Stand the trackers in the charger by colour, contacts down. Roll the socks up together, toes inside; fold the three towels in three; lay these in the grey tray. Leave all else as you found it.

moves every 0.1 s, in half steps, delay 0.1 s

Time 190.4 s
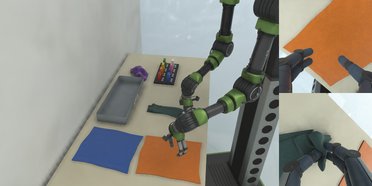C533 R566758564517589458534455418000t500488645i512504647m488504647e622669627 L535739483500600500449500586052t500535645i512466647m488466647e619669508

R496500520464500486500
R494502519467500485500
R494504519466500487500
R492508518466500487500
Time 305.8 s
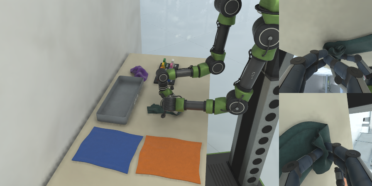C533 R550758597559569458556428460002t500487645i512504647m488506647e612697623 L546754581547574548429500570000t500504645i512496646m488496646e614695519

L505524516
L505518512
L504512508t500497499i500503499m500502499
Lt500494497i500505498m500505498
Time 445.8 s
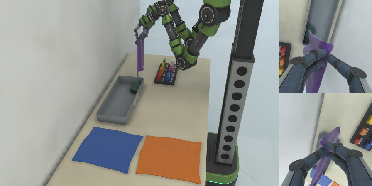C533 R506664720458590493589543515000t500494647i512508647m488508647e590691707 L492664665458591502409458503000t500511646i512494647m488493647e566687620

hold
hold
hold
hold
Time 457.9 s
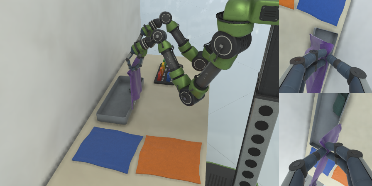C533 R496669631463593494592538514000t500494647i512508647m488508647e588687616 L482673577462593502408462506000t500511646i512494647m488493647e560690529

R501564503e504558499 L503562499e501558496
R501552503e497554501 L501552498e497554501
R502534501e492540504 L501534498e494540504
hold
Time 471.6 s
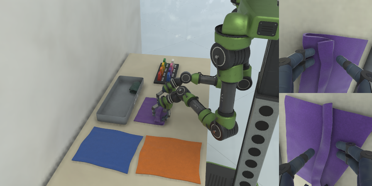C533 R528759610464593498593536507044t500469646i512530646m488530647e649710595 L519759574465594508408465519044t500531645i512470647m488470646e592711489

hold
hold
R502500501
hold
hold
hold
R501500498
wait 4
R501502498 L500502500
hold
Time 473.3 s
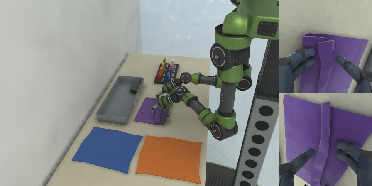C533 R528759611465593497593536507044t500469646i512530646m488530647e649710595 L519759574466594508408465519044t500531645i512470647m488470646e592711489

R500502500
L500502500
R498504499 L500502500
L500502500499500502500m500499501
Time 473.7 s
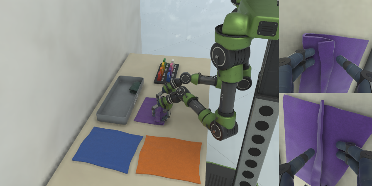C533 R528760611465593497593536507044t500469646i512530646m488530647e648710595 L519759574466594508408465519044t500531645i512470647m488470646e592711489

hold
hold
Ri500501501
hold
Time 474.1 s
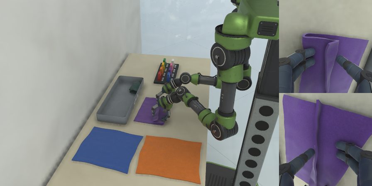C533 R528760611465593498593535507044t500469646i512529646m488529646e648711595 L519759574465593507409464519044t500531645i512470647m488471647e592711489

Rm500501500
hold
hold
Ri500502500 Lm500498500
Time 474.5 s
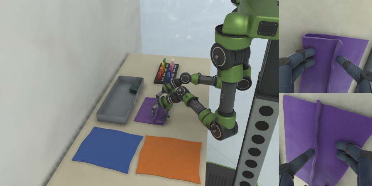C533 R528760611465594498593535507044t500469646i512529647m488530646e648711595 L519759574465593507409464519044t500531645i512470647m488471647e592711489

hold
R503502499 L503502499
R508502496m500502501 L507502498
R512504495 L511504497m500497500
R514506494m500502501 L514504496m500497501
R516506495 L514504494
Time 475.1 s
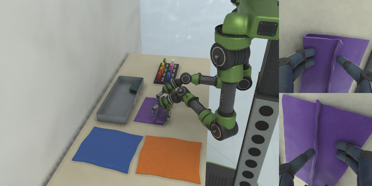C533 R529760610464593498593536507043t500469646i512529646m488529646e649710595 L520760574465593507409464519044t500531645i512471646m488470646e592711489

R517506493i500503501 L516504495
R519508493m500504501 L516506495
R519510493i500504501 L516508495i500498501
R516510495i500505501m500505501 L514508494
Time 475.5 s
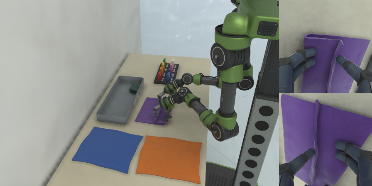C533 R531760610464593498593536507042t500469646i512528646m488528646e651710595 L522760574465593508409464519042t500531645i512472646m488471647e592711487

Rm500506501 L512506495i500497501m500496501
R509508497i500506502m500507501 Li500495501m500495501
Ri500507502 Lm500494501
Ri500508502m500508502 Li500494501m500493501
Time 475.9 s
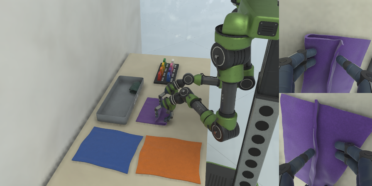C533 R532761609464593498593536507041t500469646i512527646m488527646e653710594 L524760573465593508409464519041t500531645i512473646m488473646e593711486

Rm500509502 Li500493501
Ri500509502 Lm500492501
R507508498i500509502m500509502 L505504497i500493501
R511508497i500510502m500510502 L508506496
R514508496 L512506495i500493502m500493501
R516510495i500510501m500510501 L514506494m500493501
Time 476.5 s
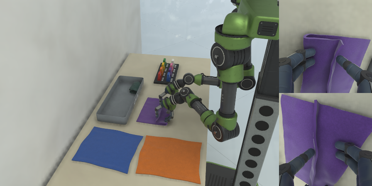C533 R533760609464593498593536507042t500469646i512528647m488528647e653709594 L524760573465593508409464519043t500531645i512471646m488471646e593711486

R514510496i500510501m500510501
Ri500510501m500510501 L508506496m500493501
R507506498i500510501 L503502497i500493501
R505498497 L501494498
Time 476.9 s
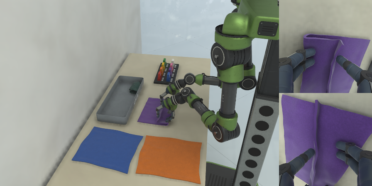C533 R534760609464593498593536507044t500469646i512530646m488530646e655709594 L526760573465593508409464519044t500531645i512471647m488470646e593711485

R501496498 L498492499i500493501
R496498501 L494494500i500494501
R484498505t500502499i500502500m500502500 L480496504m500496501
R469498511498500499500t500507499i500494499m500494499 L467496506500500500500t500496499i500504499m500503499
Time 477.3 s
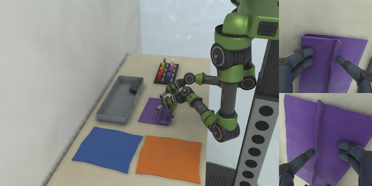C533 R534759609465593498593536507049t500469645i512535647m488535647e655709594 L525759573465593507409464519048t500531645i512466648m488465647e593711485

R453496521499500497500t500511497i500488498m500488498 L449496509499500497500t500491498i500510498m500509498
R443496528499500496500t500512497i500487498m500488498 L437496513499500496500t500487497i500514497m500513497
R440494535501500490500t500508498m500491499 L430496515499500491500
R444494543502502486500t500490502i500504501m500504501 L428494515498502487500t500496500m500506500
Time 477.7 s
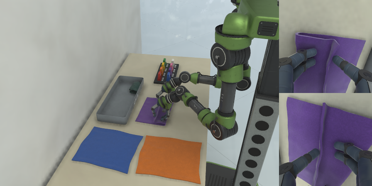C533 R526759612466594497594534507027t500480643i512524645m488524645e647711595 L517759574467594507408466520029t500521643i512476645m488474645e592712490

R447494548502504480500 L427494512496502480500t500508503i500496502m500498502
R449492553502506475500 L427492512493504475500t500513503i500492502m500493502
R451492554501508471500t500496501 L427492512493506470500
R454492552502508469500 L429492513492506466500
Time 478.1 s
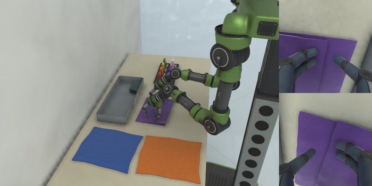C533 R518758620477597498597523505042t500470645i512529646m488529646e633712599 L505758577479598505405478522038t500528645i512473646m488473646e586712500

R456494545502508467500 L436494511492506466500t500502500i500498500
R459496535502508467500 L444496511493506468500
R465500524501506471500 L455500509493506475500
R472504516502504475500 L466504508496504480500
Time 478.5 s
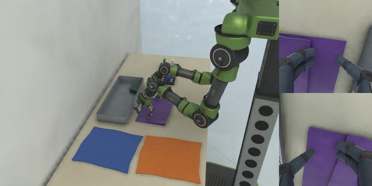C533 R511758628496600499600504501043t500469645i512529646m488529646e615710603 L495758579497600501403497526044t500531646i512471647m488470647e575710511

R480506508502504482500 L478506503496502486500
R488506505502502488500 L487506502497502491500
R493502502500502494500
L498502499
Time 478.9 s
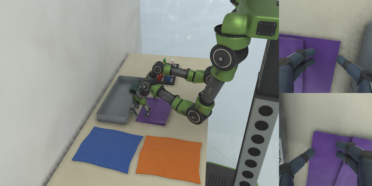C533 R507759629506600500600494499043t500469645i512529646m488529646e605708606 L491759580506600498404506527044t500531646i512470647m488470647e568708516

L500500500501500498500
hold
hold
hold
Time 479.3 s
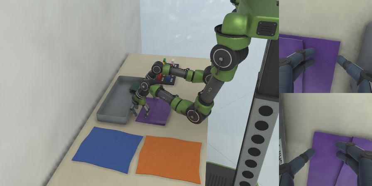C533 R507759630507600500600493498043t500469645i512529646m488529646e604707606 L491759580507600498404507527044t500531646i512470647m488470647e567708517

R503498497t500494500i500507500m500507500 L503496499t500506500i500494500m500494500
R508496496t500487500i500514500m500514500 L506494500t500513500i500487500m500487500
R513490492500498500500 L515490499
R519486487i500508500 L523486499499502502500
R529480482500496500500 L534482498
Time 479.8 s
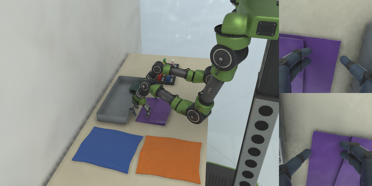C533 R508759629507600500600493498064t500459645i512540646m488540647e605708606 L491759580507600498404507527064t500541646i512461647m488461647e567708517

R536480478501494498500 L544482495i500498500
R546484475501492498500 L552486494500502500500
R549490472500492500500 L557490493
R549498472500492500500 L557498493
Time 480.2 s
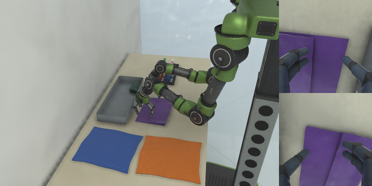C533 R513756626507600500600493501069t500456645i512543646m488543646e610709605 L497756579506600498404506528069t500544646i512457647m488458647e571709514

R545502472500492500500 L551502491500502500500
R541506476 L547508492
R536510478500494500500 L540510492
R531514483 L533514494
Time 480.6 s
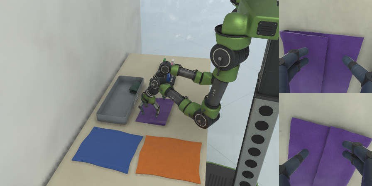C533 R520756622507600501600493506069t500456645i512543646m488543646e617711602 L506756578506600498405506529069t500544646i512457647m488458647e577710510

R525518487 L529518495
R518520491 L520520496
R513522494 L513520498
R508520496 L509520499
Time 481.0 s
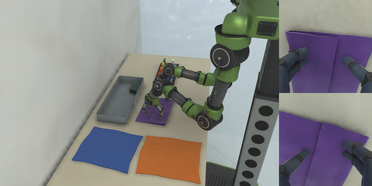C533 R525759619507600501599493508069t500456645i512543646m488543646e622711601 L511759577506600498405507529069t500544646i512457647m488458647e579711508

R505518497 L506518500
R505512497 L504512499
R503508499 L503508499
hold
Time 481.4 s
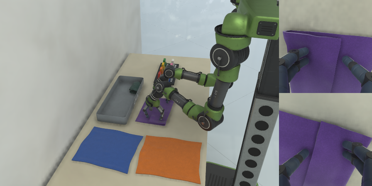C533 R525762619507600501599493508069t500456645i512543646m488543646e623711601 L512762577506600498405507529069t500544646i512457647m488458647e580711507

R503502499
hold
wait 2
R503502499t500495500i500504500m500504500 L503504499t500504500i500496500m500495500
R503504499t500486500i500514500m500514500 L503506499t500514500i500488500m500487500
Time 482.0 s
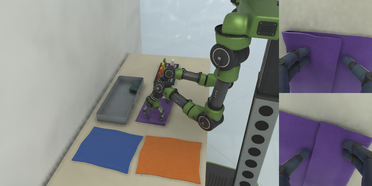C533 R526763619507600501599493507070t500456645i512543646m488543646e623711601 L512762577506600498405507529070t500544645i512457647m488458647e580711507

R505506497t500484500i500516500m500516500 L504506499t500516500m500487500
R507506498500502500500t500485499i500515499m500514499 L505504497t500515499i500489500m500488500
R508506496t500489499i500509499m500506500 L508504496t500511498i500493499m500492499
R509504497501504498500i500505499m500502500 L509504497i500495499
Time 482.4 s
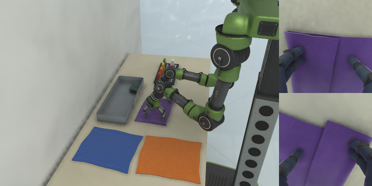C533 R526763619506600501600494507100t500442645i512559646m488558646e624711601 L513763577505600498405506529096t500558645i512445647m488444647e580711507

R510504495501504498500t500504501i500497501m500496501 L512504495t500502500i500498500m500498500
R512504495501504498500t500513501i500490501m500491501 L512502495500500500500t500491502i500506501m500506501
R516504495501504498500t500520501i500485502m500487501 L514502494t500484502i500511501m500511501
R518504495501506498500 L517502493t500481502i500512501m500512501
